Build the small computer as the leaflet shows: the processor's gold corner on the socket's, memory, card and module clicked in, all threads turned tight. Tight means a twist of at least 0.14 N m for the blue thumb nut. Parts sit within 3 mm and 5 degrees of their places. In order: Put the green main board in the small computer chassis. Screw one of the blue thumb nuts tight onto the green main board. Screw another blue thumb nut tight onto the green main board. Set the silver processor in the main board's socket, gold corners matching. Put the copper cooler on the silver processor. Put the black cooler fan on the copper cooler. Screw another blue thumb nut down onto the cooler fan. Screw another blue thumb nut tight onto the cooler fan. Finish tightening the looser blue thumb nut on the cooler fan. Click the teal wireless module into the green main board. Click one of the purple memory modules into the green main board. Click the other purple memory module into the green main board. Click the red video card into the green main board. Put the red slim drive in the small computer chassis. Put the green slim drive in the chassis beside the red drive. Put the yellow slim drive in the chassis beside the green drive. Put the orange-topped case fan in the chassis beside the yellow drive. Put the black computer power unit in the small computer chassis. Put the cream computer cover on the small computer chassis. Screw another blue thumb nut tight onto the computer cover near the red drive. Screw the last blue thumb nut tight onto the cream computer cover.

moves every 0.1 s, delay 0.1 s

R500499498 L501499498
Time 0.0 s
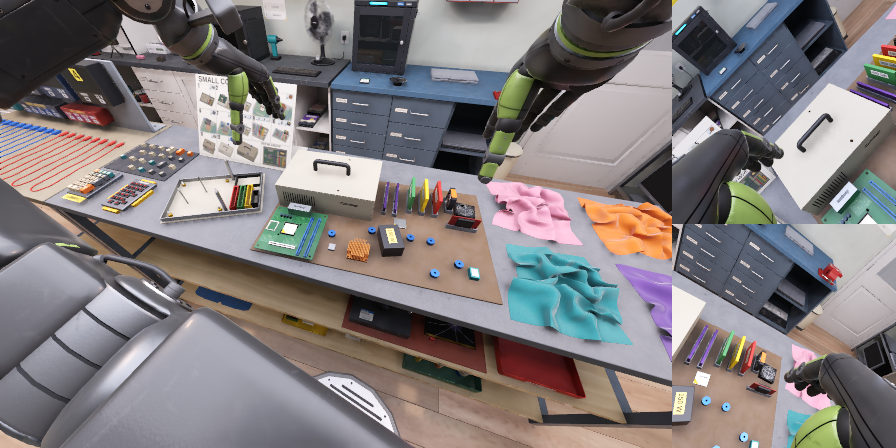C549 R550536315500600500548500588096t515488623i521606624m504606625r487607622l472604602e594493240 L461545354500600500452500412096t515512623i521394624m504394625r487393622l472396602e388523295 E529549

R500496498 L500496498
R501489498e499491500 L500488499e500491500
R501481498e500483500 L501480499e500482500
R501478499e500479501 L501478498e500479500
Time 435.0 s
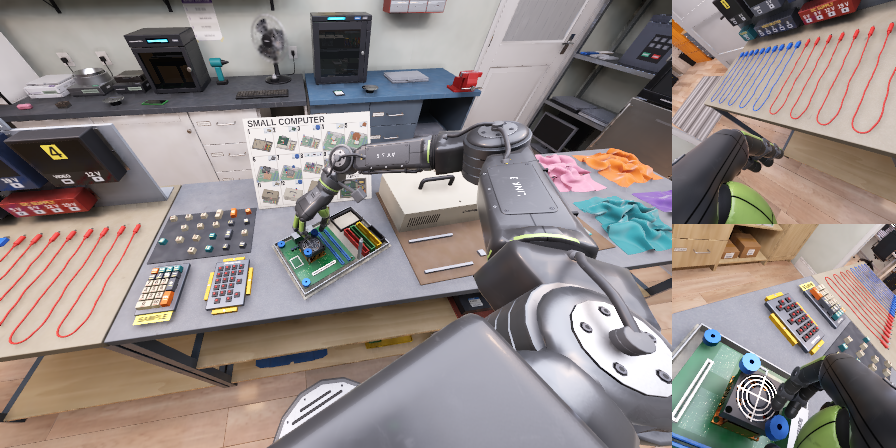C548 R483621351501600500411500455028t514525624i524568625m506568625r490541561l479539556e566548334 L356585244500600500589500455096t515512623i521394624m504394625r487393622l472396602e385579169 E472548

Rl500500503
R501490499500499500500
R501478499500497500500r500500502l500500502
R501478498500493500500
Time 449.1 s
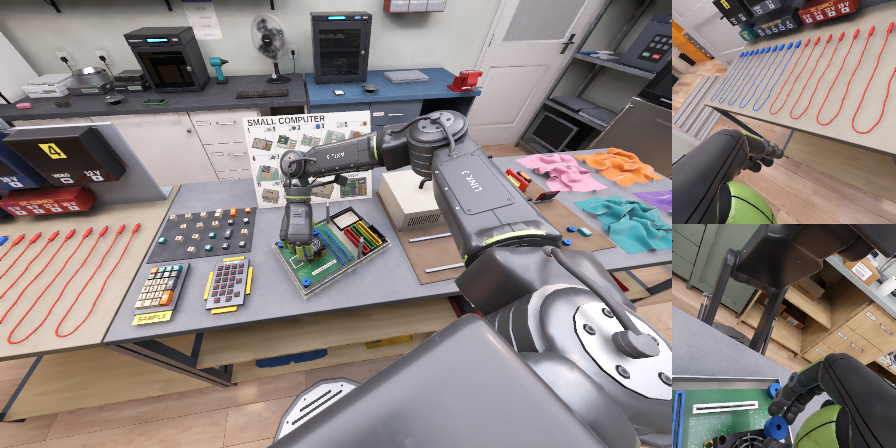C548 R480620333500600500499500400017t515528624i524559626m506560626r490540566l478540559e542545337 L356585244500600500589500455096t515512623i521394624m504394625r487393622l472396602e384578169 E472548

Rm500494499
Rt501512497i499493497m500495497r500501499
Rt502521494i498488496m499491495r500500497l501500497
R501499501500502500500t503526491i497485494m499489493
R501499500500516500500t502521494i497488496m499490495r500500497
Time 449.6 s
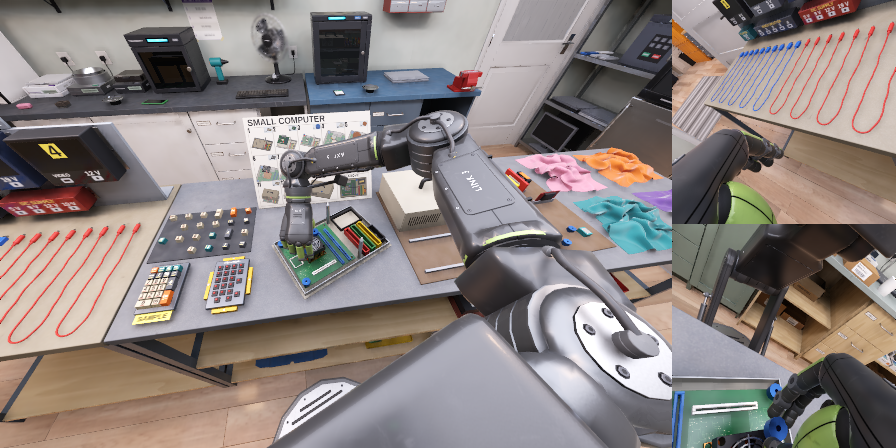C548 R480620333500600500498500400012t515530624i524558626m506557625r490540564l479540558e542546337 L356585244501600500589500455096t515512623i521394624m504394625r487393622l472396602e384578169 E472548

R501499500501532500500t502520493i498487495r500500497l501501498
R500499500501541500500t504523492i497486495m500488494r500500497l501501498
R500499501500541501500t507526490i497485494m500486493r500500497l500500498
R500499501500526501500t510529489i496485494m499484492r500500497l500500498
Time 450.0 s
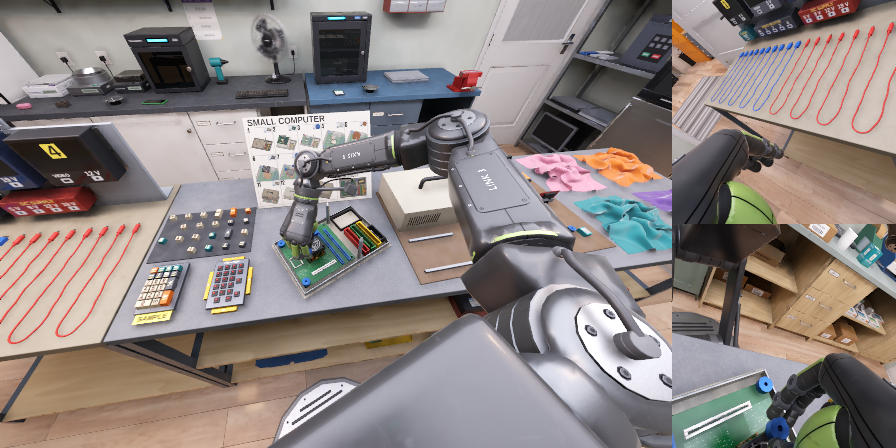C548 R480620333501600500453501412011t510530624i524556625m507558625r490540561l479540555e555544336 L356584244500600500589500455096t515512623i521394624m504394625r487393622l472396602e384578169 E472548

R500499501500510501500l500500498
Rt513529488m498483491r500501498l500501498
Ri496484493l500501498
R501499500500502500500
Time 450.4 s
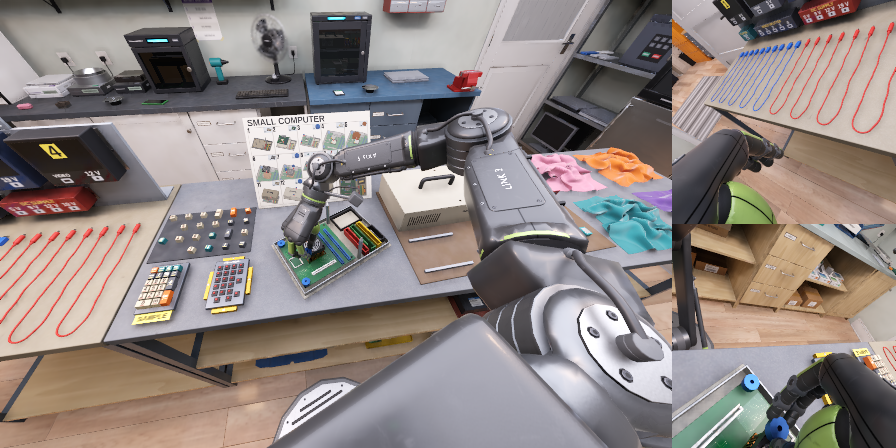C548 R480620333500600500439500420009t510531623i525557626m504555624r491540558l479541552e557544336 L356585244501600500589500455096t515512623i521394624m504394625r487393622l472396602e384578169 E472548

R501499499500509500500i495481492m501489495r499501499l500501499
R501499499500517500500
R502499499500521500500e512491497
R502499499500521500500t512528489i497480491r500502499
